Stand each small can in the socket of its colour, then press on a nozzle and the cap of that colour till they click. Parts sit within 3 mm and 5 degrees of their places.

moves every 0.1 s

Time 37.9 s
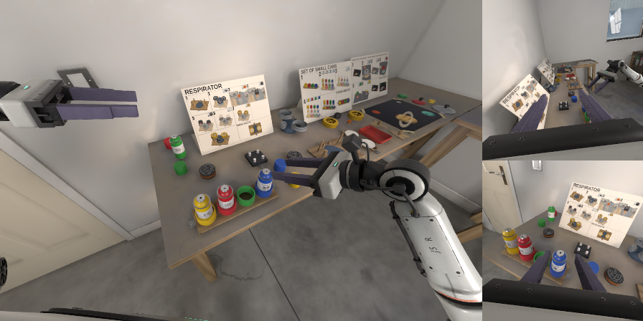C545 R534591336437553557567500575063e603599244 L440544346585525546548497412080e386582264 E506545

R530487475500490500500 L489539535495489507500
R524491481500492500500 L489539535495489508500e502501501
R516495487500495500500 L489539535494489508500
R508498494 L489539534494489507500
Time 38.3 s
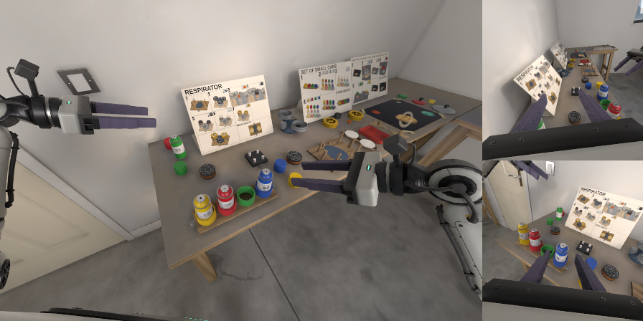C545 R543587329432553550559499581063e612593237 L436562361574538556562496421080e386582264 E506545

L489539534495489507500
L489538534495489507500
L489538534494489507500
L489538534494489507500e509501514
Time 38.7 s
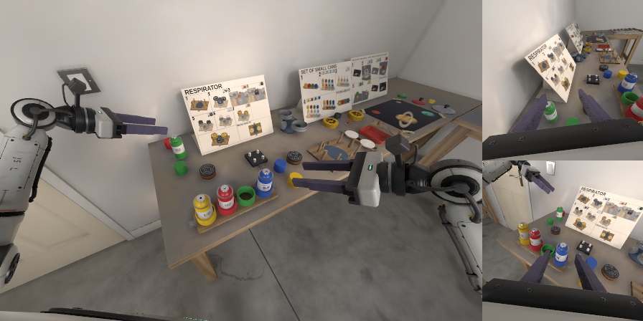C545 R543587329432553550559499581063e613593237 L431579377560551562574496433080e388581268 E506545

L489538534495489507500e512502515
L490538533495489507500e512502515
L492536530495490506500e513501515
L496530521497493504500e512503511
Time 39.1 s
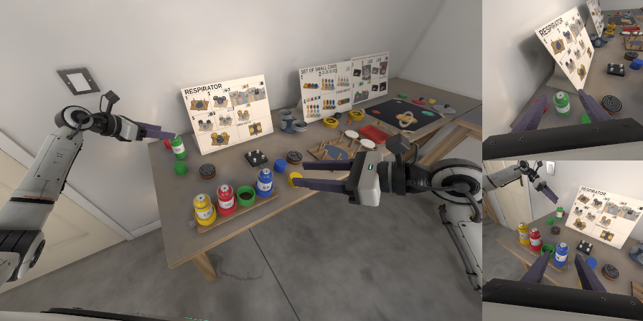C545 R543587329432553550559499581063e613593237 L427596390545561566583499444080e393582275 E506545

L500521513499496502500
L502511506500498501500
hold
hold
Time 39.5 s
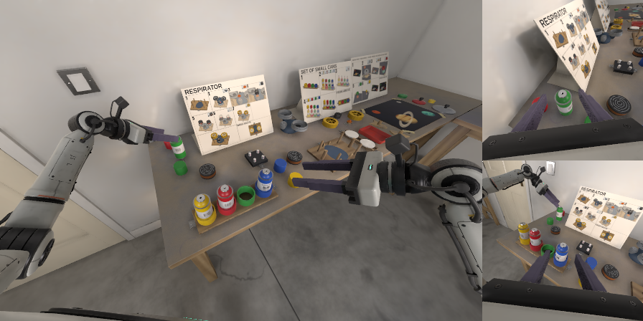C545 R543587329432553550559499581063e613593237 L427600392543561566584500446080e396583276 E506545

hold
hold
L503510505
L506521510
L507525511
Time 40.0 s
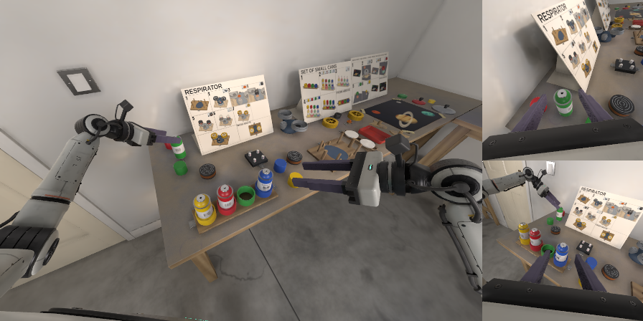C545 R543587329432553550559499581063e613593237 L428605395543561566584500446080e398584278 E506545

L506522510500499500500
L505518508
L503514506500500500460
L502508503500500500460
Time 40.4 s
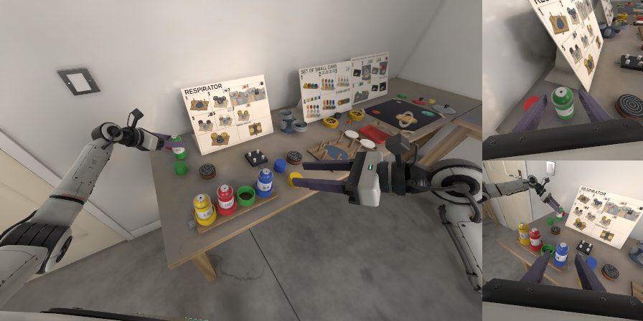C545 R543587329432553550559499581063e613593237 L430613398543561566584500446080e402585279 E506545

L501503501500499500460
L500501500500500500460
L500500500500500500460
L500500500500500500490
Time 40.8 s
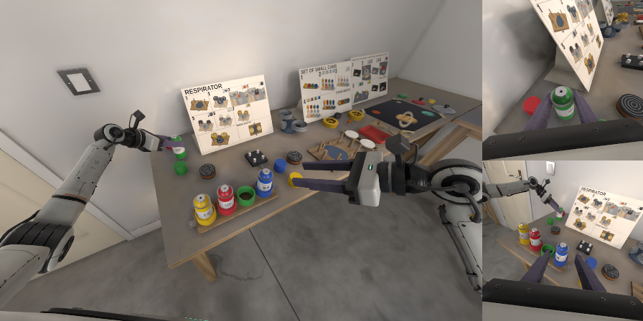C545 R543587329432553550559499581063e613593237 L431614398542561567584500446051e402586280 E506545

L500500500500500500490
L500500500500500500490
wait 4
L504483497500501500500
L510467492500503500500
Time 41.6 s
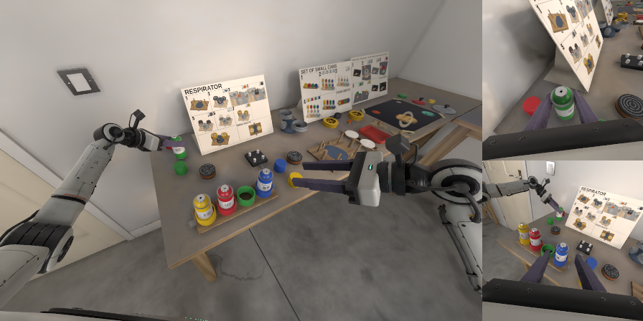C545 R543587329432553550559499581063e613593237 L432611398543562566584500446051e401585279 E506545

L522466482500504500500e495499497
L535475473500505500500
L541481468501506500500
L542484466500506499500
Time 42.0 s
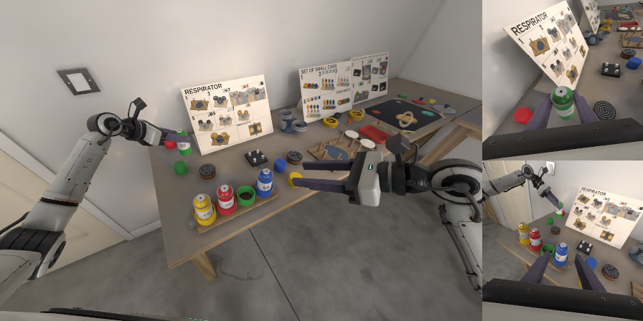C545 R543587329432553550559499581063e613593237 L443600389546562564581501441051e399586276 E506545

L543486466500506499500
L543486467500506499500
L543486467500506499500e507507498
L543486467500506500500e510507500
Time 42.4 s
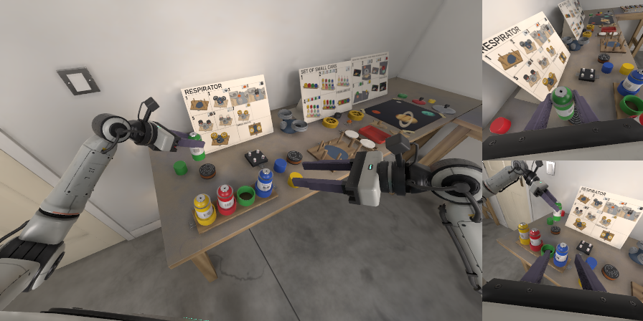C545 R543587329432553550559499581063e613593237 L464593372552561560575500434051e400589274 E506545

L543486466500506500500e510505502
L543486466500506499500e511504505
L543486467499506499500e513504508
L542486467499506500500e516503510
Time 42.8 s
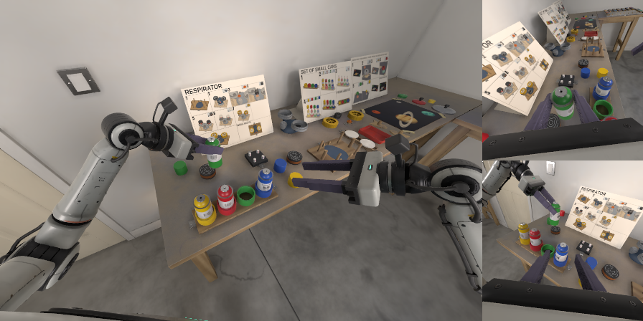C545 R543587329432553550559499581063e613593237 L483587357557561555569500428051e405591275 E506545

L542485466500506500500
L542487466500505500500
L542495467500506500500
L539507469500507499500
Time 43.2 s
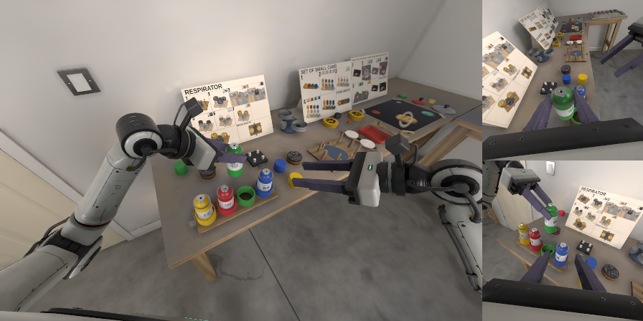C545 R543587329432553550559499581063e613593237 L502583343561562550563500423051e414593280 E506545

L526525479500507499500
L513540489500506499500
L504539496500504500500
L500528499500503500500
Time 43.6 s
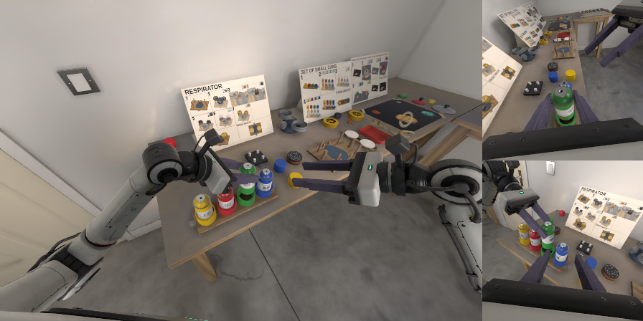C545 R543587329432553550559499581063e613593237 L509597336565561545556500417051e414598272 E506545

L499514500
hold
hold
hold
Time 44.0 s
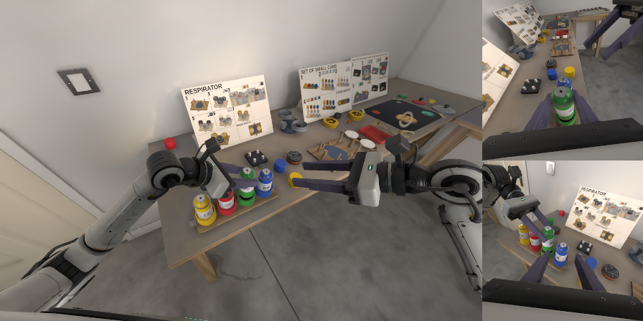C545 R543587329432553550559499581063e613593237 L509600336566561544555500417051e412599270 E506545

hold
L499505500
L499512500
L499517500
L499519500
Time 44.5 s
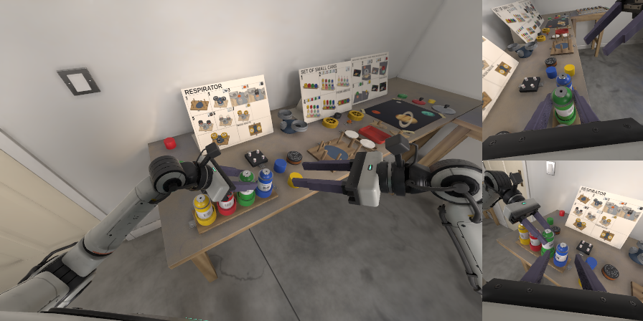C545 R543587329432553550559499581063e613593237 L509605337566561544555500417051e412600268 E506545

L499519500
L500516500e501506491
L500509500500500501500
L500502500
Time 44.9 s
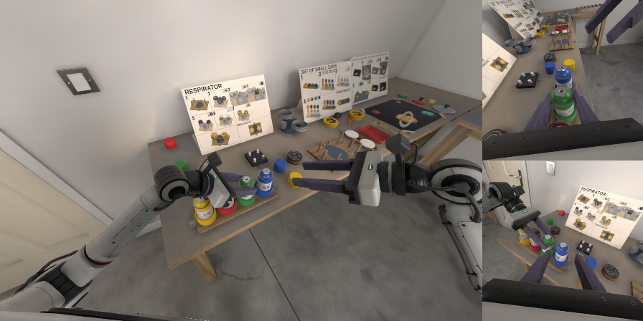C545 R543587329432553550559499581063e613593237 L509611337566561544555500417051e411602264 E506545

hold
hold
L500501500500500500512
L500500500
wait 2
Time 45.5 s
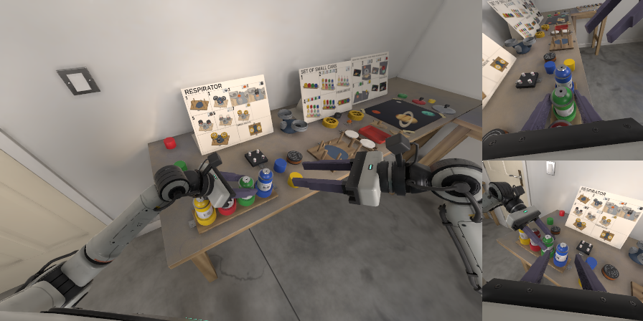C545 R543587329432553550559499581063e613593237 L509611337566561544555500417063e411602264 E506545

hold
hold
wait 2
R496499512500503500469 L500481500500501500500
R492499526500507500500 L499462501500502500500
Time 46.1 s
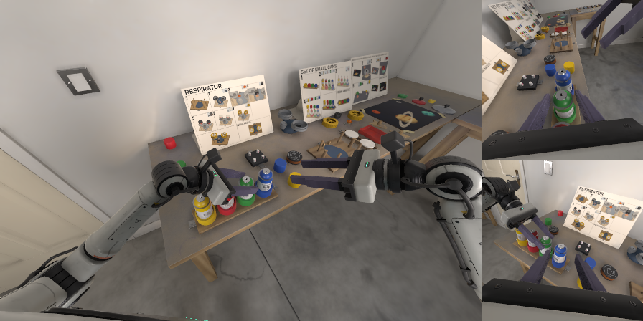C545 R542587333433553552561499579063e612593239 L509605337566561543554500416063e412601266 E506545

R489506537500508501500 L495455507500502500500
R487514543500508501500e476509526 L491456514500503500500
R487518545500509500500e472509525 L482467526499504500500
R486519546500509500500 L474481538499505500500
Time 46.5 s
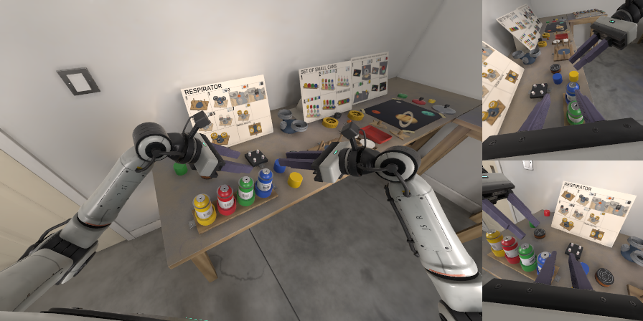C545 R536593351440553560571500571032e603596250 L503589345568562539550500413063e411593278 E506545

R486520545500509500500 L470491543500505500500
R487520545500509500500 L470497544501505500500e496486513
R487520545501509500500 L471499543501504500500
R486520545501510500500 L473499540500504500500
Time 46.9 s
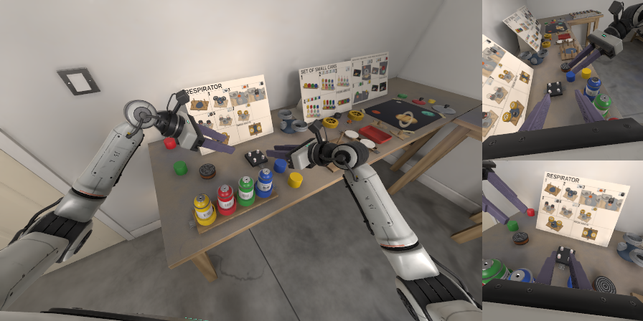C545 R531601369447553566578501563032e591597261 L491588362571562534544500410063e409585285 E506545

R487520545500510500500 L479499530
R487521544500509499500 L486500519500501500500
R487525540501508499500 L494501509
R488527535501508500500 L498500503501500500500
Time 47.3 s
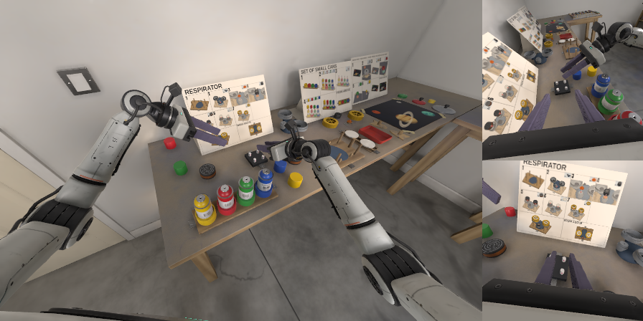C545 R525611388456553572585500552032e578595271 L484587372572561532541499409063e409581289 E506545

R492525525500506500500
R495520514500504500500
R498511506
hold
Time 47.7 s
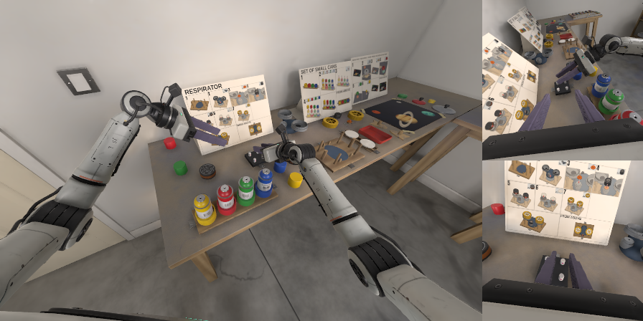C545 R522619396460553575588501547032e571594274 L484587372572561532541500409063e409581289 E506545

hold
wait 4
R500506504
R500511507501500500500
R499511507
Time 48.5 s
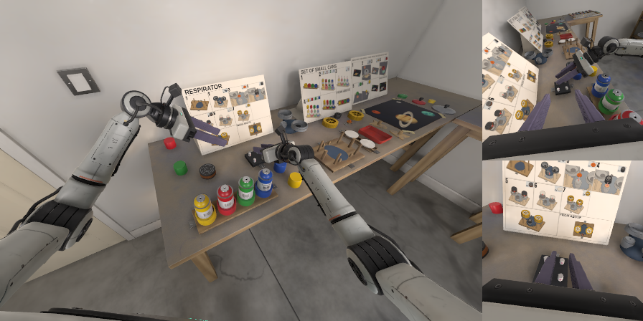C545 R522621397460553575588500547032e570593275 L484587372572561532541500409063e409581289 E506545

R499509505
R498507504500501499500
R497506504500501499468
R498504502500500500500
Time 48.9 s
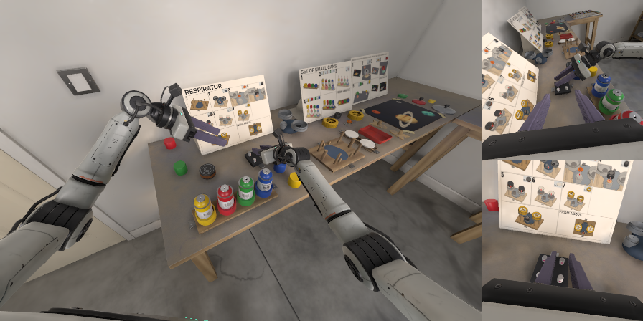C545 R521625399461553576589500546032e568592276 L484587372572561532541500409063e409581289 E506545

hold
hold
hold
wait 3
R500490500
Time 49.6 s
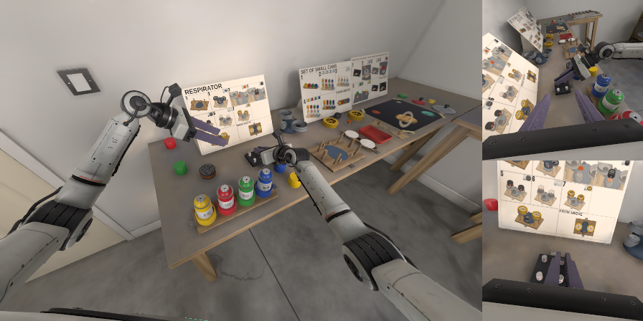C545 R521625399461553575589500546011e568592276 L484587372572561532541500409063e409581289 E506545

R500478499500499500500
R499466495500497500500e505498502
R496461488500495500500
R491465473500494500500
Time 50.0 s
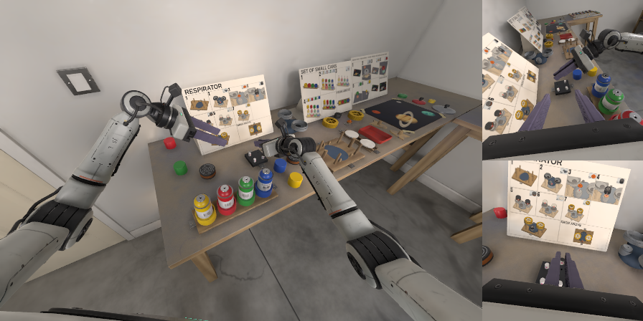C545 R520612397458553574587499550011e571592277 L484587372572561532541500409063e409581289 E506545

R488473459500494500500
R485481452500493500500
R485485450499493500500
R485486449499493500500e509513479
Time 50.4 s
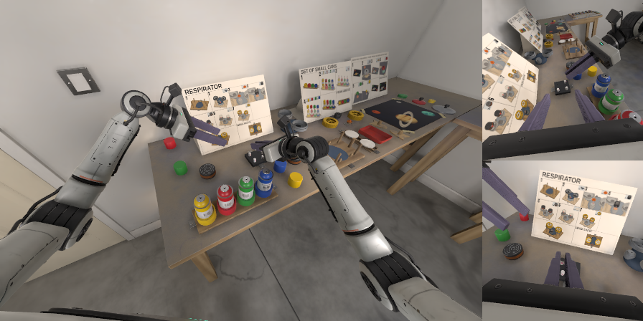C545 R514602377452553570582499557011e577598268 L484587372572561532541500409063e409581289 E506545

R484486449500493501500e507512479
R485486449500493501500e508510481
R485486449499493500500e507508484
R485487449499493500500e506506485
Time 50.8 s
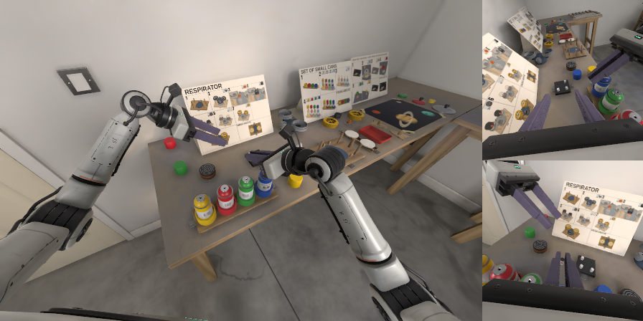C545 R509596357446552566577499564011e580602259 L484587372572561532541500409063e409581289 E506545

R485489452499493500500e505506486
R489496463499494500500
R493503477499496500500
R496505489
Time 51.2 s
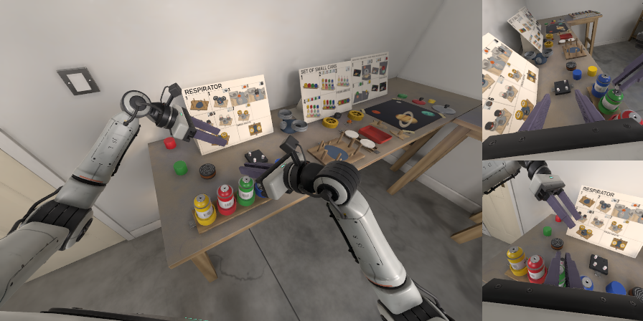C545 R504592339440553561571499570011e582605253 L484587372572561532541500409063e409581289 E506545

R498502497500499500500
hold
hold
R500500500
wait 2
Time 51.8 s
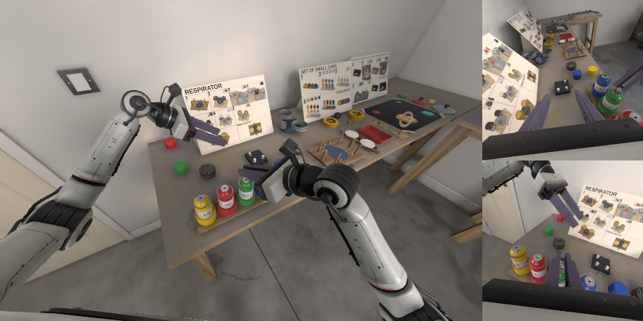C545 R503593337440553560570500571011e582605253 L484587372572561532541500409063e409581289 E506545

R502503499
R504506499
R504506499
R502506500
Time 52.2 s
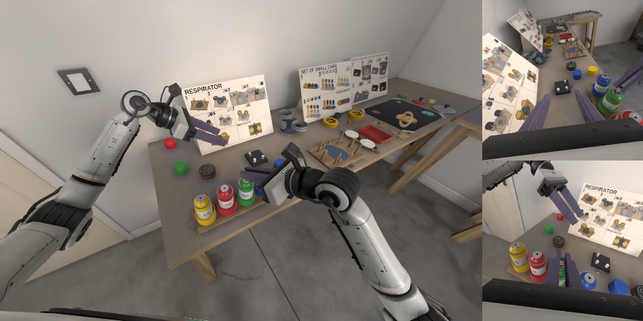C545 R504595337440553560570499571011e584605251 L484587372572561532541500409063e409581289 E506545

R501507500
R500509500
R500511500
R500514500
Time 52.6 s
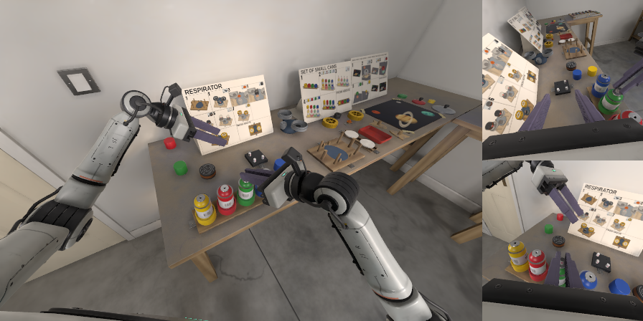C545 R504597337439551561570499571011e584606249 L484587372572561533541500409063e409581289 E506545

R500514500
R500511500
R500502500
R500496500
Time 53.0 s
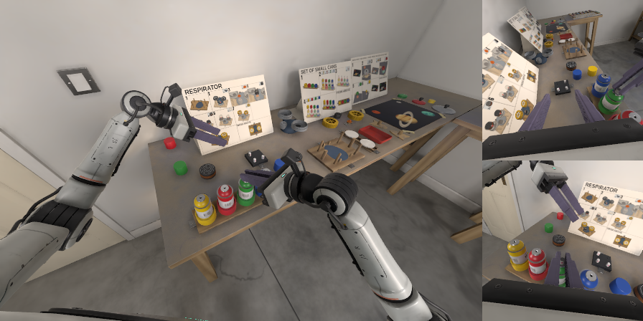C545 R505598337439552560570499571011e584606249 L484587372572561533541500409063e409581289 E506545

R500494500
hold
hold
hold
hold
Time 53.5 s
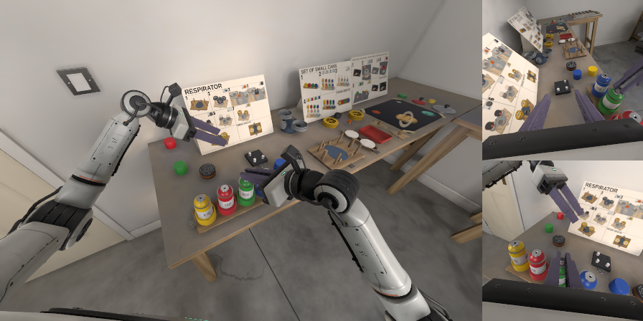C545 R505597337440553560570500571011e584606250 L484587372572561532541500409063e409581289 E506545

R500502500
R500504500500500500521
hold
hold
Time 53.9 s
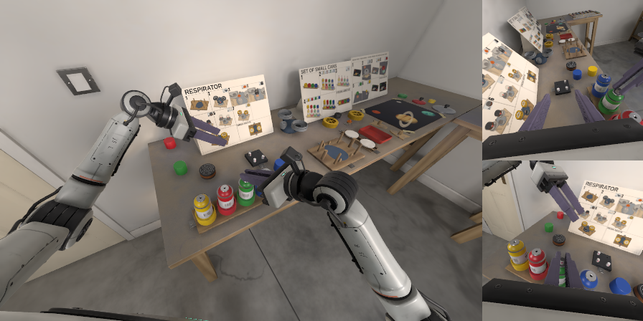C545 R504598337440553560570500571020e584606249 L484587372572561532541500409063e409581289 E506545

hold
hold
hold
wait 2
R502487505500501500500
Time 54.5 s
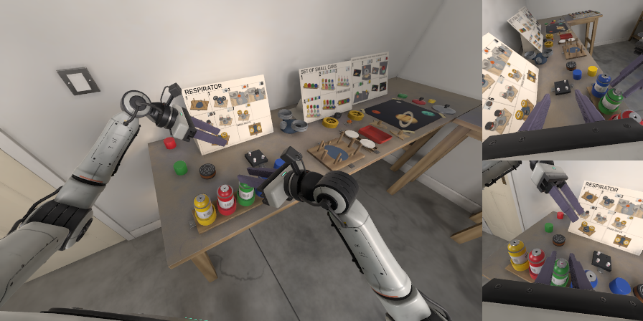C545 R505598337440553560570500571032e584606249 L484587372572561532541500409063e409581289 E506545

R503478514
R506489529499502500500
R509507542499503499500
R510516546499502499500e493493517
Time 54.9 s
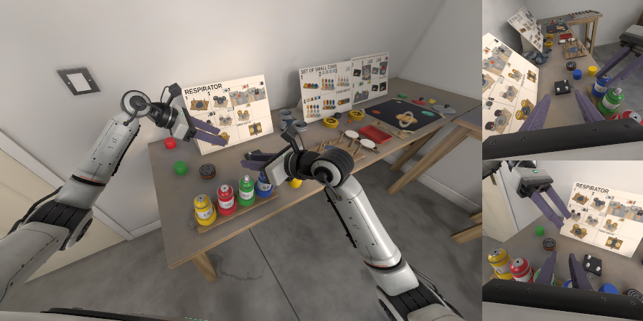C545 R508595351442554561572500569032e583602259 L484587372572561533541500409063e409581289 E506545

R510519546499502499500
R510519546500503499500
R511520546500503499500
R510521546500503500500
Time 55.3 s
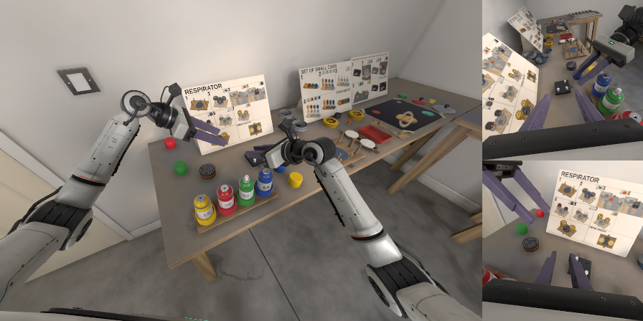C545 R511602369444556562574500567032e580597267 L484587372572561533541500409063e409581289 E506545

R509522545500503499500
R506526542
R502528537500502499500
R498526524
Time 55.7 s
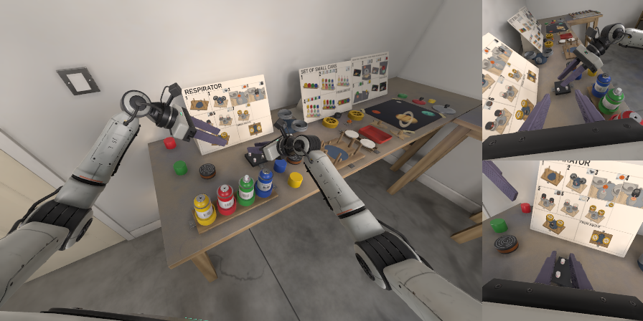C545 R514615389447557563576500565032e574591276 L484587372572561533541500409063e409581289 E506545

R495521512500502499500
R497512505
R499504502
R500501500
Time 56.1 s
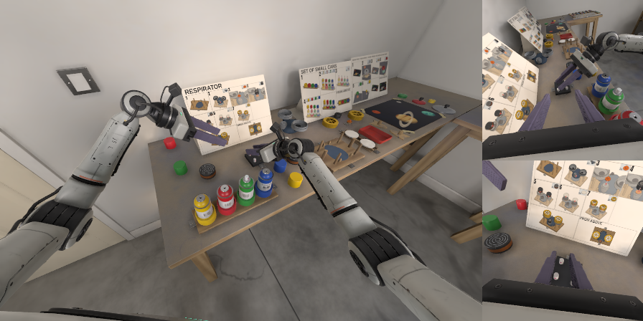C545 R513619391448557563577500564032e571590278 L484587372572561533541500409063e409581289 E506545

hold
hold
hold
R498507503
R495514506
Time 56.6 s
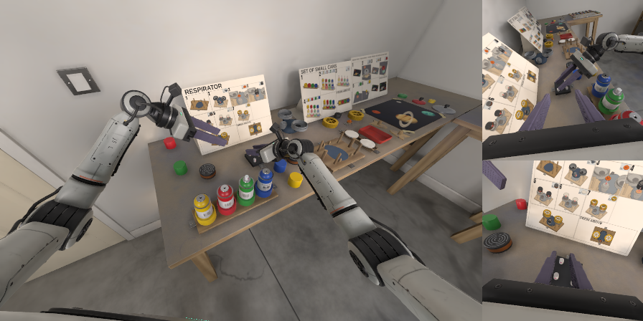C545 R513619391448557564577499563032e571590278 L484587372572561532541500409063e409581289 E506545

R494514506
R496511505500500500468
R498506503
R500502501
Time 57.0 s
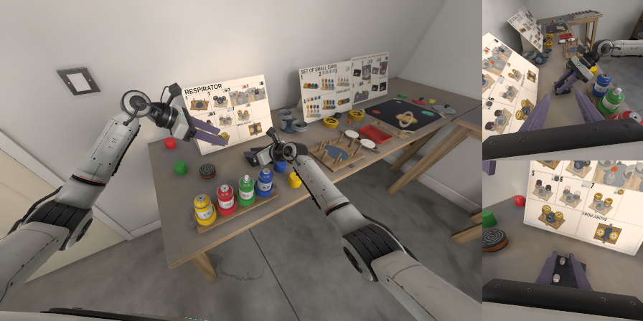C545 R510625394448557563577500564019e568589279 L484587372572561532541500409063e409581289 E506545

hold
hold
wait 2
R500491500
R501480499e501499500
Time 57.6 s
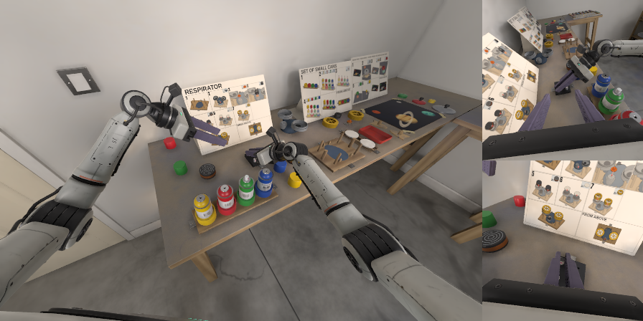C545 R510624394448557563577500564012e568589279 L484587372572561532541500409063e409581289 E506545

R502469493500501500500
R503465484500502500500
R506468471500502500500
R508474460500502501500
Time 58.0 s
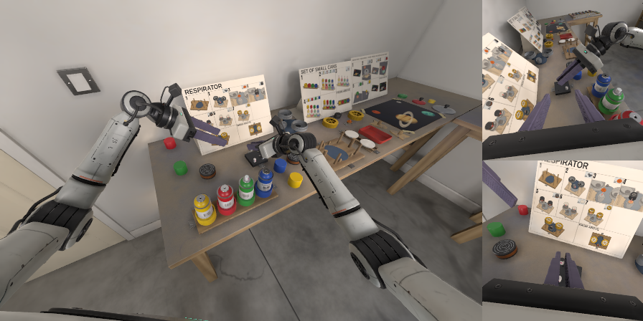C545 R512610386450557565579499561012e573592276 L484587372572561532541500409063e409581289 E506545

R509477456500502501500e516518474
R509479455499502500500e514516476
R509480454499502500500e514513477
R509480454499502500500
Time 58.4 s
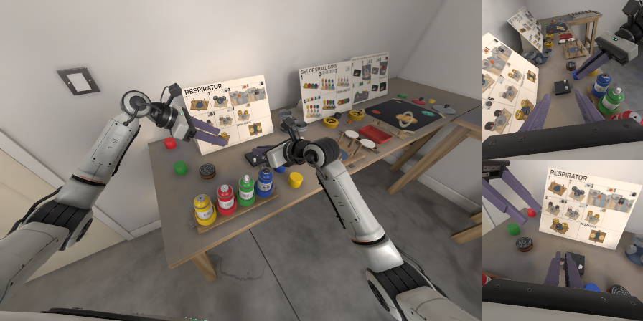C545 R517600366452557567581500558012e580599264 L484587372572561532541500409063e409581289 E506545

R510480454499502500500
R509483457499502500500
R506492468
R503501480500501500500
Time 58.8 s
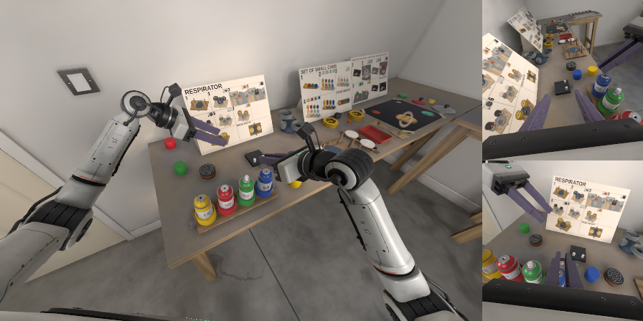C545 R521593349454557568583500556012e586602256 L484587372572561532541500409063e409581289 E506545

R501503490
hold
hold
hold
R500500500
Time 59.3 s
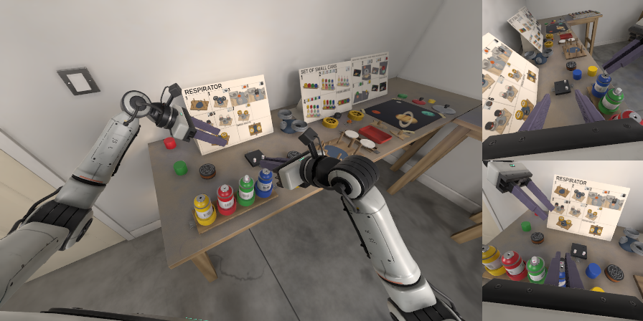C545 R521593346455557569583500555012e586603254 L484587372572561532541500409063e409581289 E506545

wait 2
R502504499
R504507499
R503506499
R501506500
